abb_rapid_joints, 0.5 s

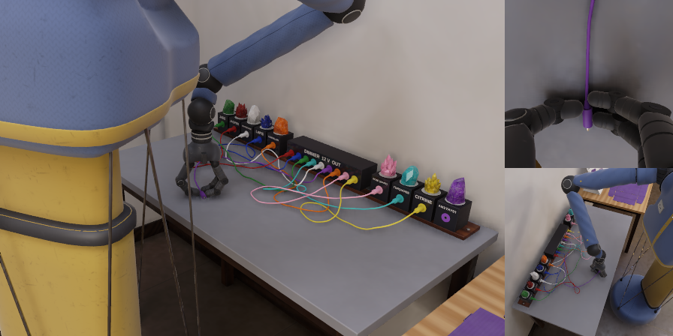R joints 75 20 -128 115 -55 -31 -124, 448 -49 2, 0 0 -100, 56 -83 0, 8, tips 0 -19 159, 15 8 160, -15 16 160. Torso joints 919. Base. Camera -837 -649 723, 86 30 -41, 34 -94 2
MoveAbsJ [74.6,19.5,-127.9,114.7,-54.8,-30.5,-123.9], vmax, fine, tool0;
g_MoveTo 8.4;
Set_thumb [0.0,-19.2,158.7];
Set_index [15.2,7.7,160.4];
Set_middle [-15.2,15.7,160.1];
Set_torso [919.4];
Set_base [0.0,0.0,0.0];

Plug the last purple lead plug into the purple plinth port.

MoveAbsJ [74.6,19.6,-127.9,114.7,-54.7,-30.5,-124.1], vmax, fine, tool0;
g_MoveTo 0.0;
Set_thumb [0.0,4.0,144.4];
Set_index [15.2,-10.6,149.2];
Set_middle [-15.2,-2.7,150.0];
Set_base [0.0,0.1,0.0];
